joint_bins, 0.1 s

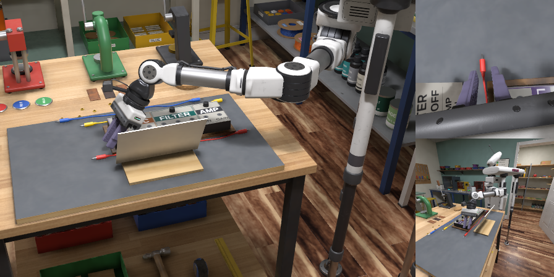R joints -85 93 91 79 -69 -62 135, 759 518 66, 43 42 -80, 70 -71 1, 23. Torso joints 643. Base. Camera 131 1635 909, 25 -80 -55, -95 -31 2

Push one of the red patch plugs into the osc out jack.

131 126 129 123 129 130 130 54 128 128 128 128
